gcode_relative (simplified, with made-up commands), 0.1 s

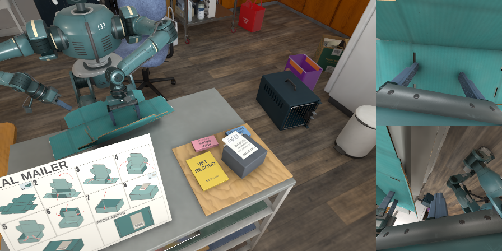R 334 -191 35, 2 56 -83, -77 -53 -37, 0. L 495 35 16, 19 0 -98, -1 -100 0, 99. Base. Camera 1296 -28 757, -63 29 -72, 41 91 0

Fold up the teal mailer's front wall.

T1 G91 G1 X3.4 Y10.1 Z1.4 A-6.2 B-4.8 C5.0 S0.1
T2 G91 G1 X0.0 Y-0.1 Z-1.0 A0.0 B0.0 C0.0 S99.7
